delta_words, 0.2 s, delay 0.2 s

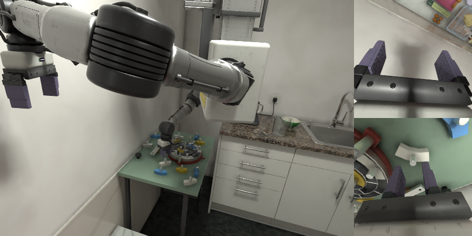R -33 666 1090, 0 100 0, -74 0 -67, 34. L -328 145 466, 0 100 0, -3 0 -100, 94. Base. Camera 1572, 2 36 93, 100 -6 0

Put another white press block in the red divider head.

R right 1 down 42 near 1 tipaway 0 close 34 L right 0 B500500500
